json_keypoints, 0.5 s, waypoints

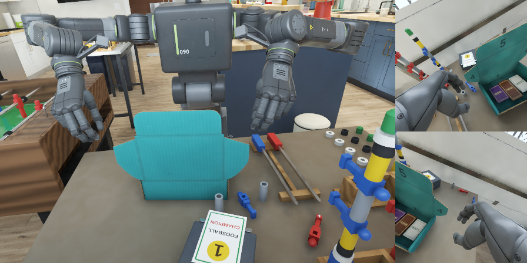R 549 -218 189, -6 27 -96, 100 3 -6, 31, tips 15 25 124, 23 71 125, 7 71 124, -10 40 66, -21 39 59. L 521 169 191, -6 -27 -96, -100 2 6, 32, tips 15 -23 125, 24 -70 125, 6 -70 125, -10 -40 66, -21 -39 60. Base. Camera 1037 68 450, -87 -7 -48, -5 100 -5
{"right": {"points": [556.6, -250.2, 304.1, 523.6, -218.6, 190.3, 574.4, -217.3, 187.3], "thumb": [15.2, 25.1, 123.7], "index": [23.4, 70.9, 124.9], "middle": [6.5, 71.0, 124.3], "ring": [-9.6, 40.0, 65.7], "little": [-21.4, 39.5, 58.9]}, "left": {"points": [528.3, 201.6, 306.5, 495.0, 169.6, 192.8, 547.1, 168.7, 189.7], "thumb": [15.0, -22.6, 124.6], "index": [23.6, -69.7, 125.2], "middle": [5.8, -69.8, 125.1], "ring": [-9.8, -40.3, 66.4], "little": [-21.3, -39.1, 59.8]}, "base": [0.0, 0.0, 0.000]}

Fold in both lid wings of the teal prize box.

{"right": {"points": [603.9, -239.6, 308.1, 566.2, -182.3, 206.8, 613.4, -180.1, 201.6], "thumb": [15.3, 25.7, 124.2], "index": [24.1, 68.0, 124.9], "middle": [6.5, 68.9, 125.1], "ring": [-9.8, 39.9, 66.4], "little": [-20.4, 39.5, 58.9]}, "left": {"points": [604.4, 219.9, 308.4, 570.8, 162.5, 206.9, 607.2, 160.2, 202.8], "thumb": [15.5, -35.3, 121.6], "index": [22.6, -63.1, 123.7], "middle": [6.0, -63.4, 123.6], "ring": [-9.8, -40.3, 62.7], "little": [-21.3, -39.1, 57.3]}}
